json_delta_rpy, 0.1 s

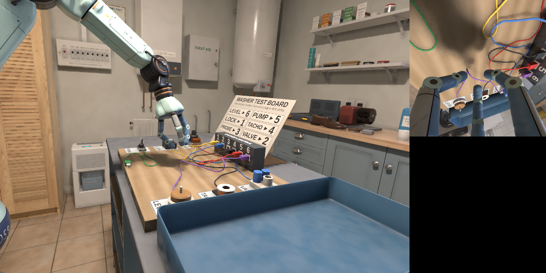R 521 -13 938, 26 -33 -91, 76 -51 40, 30, tips 0 -30 146, 24 8 149, -12 7 147. Base. Camera 278 -703 1116, 42 88 -21, 90 -42 5

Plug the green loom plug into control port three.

{"arm": {"position": {"x": -17.1, "y": 10.5, "z": -1.1}, "rotation": {"roll": -2.2, "pitch": 3.5, "yaw": 3.8}}}
